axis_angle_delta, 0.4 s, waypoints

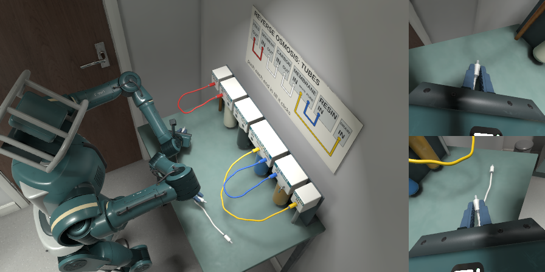R 439 -175 67, 46 -66 -60, -82 -57 0, 12. L 523 166 27, 51 64 -57, 78 -62 0, 12. Base. Camera 187 -731 1339, 26 52 -82, 90 -44 0

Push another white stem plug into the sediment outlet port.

right position: 4.9 2.2 5.0; rotation: 0.00 0.01 1.00 15.1; gripper: 0.0
left position: -1.5 -1.1 3.2; rotation: -0.01 0.00 -1.00 8.6; gripper: 0.0
base: 0.0 0.0 0.0
